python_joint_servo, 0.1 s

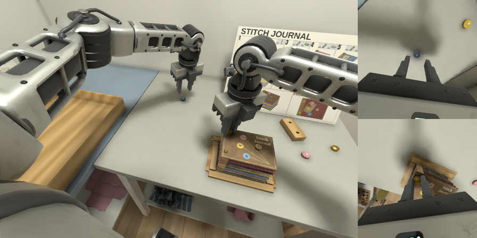R joints 86 9 -87 85 -94 93 30, 432 27 103, 0 0 -100, 72 -69 0, 18. L joints 93 25 -108 56 -88 76 82, 608 243 66, 12 13 -98, 78 -63 1, 38. Torso joints 345. Base. Head 25 46. Camera 113 34 439, 63 30 -72, 43 -90 0
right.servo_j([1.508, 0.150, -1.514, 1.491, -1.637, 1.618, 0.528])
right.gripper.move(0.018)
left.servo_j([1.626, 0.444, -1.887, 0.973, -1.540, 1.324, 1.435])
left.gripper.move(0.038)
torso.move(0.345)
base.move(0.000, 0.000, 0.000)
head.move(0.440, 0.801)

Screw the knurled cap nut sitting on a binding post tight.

right.servo_j([1.500, 0.150, -1.504, 1.490, -1.643, 1.624, 1.005])
right.gripper.move(0.011)
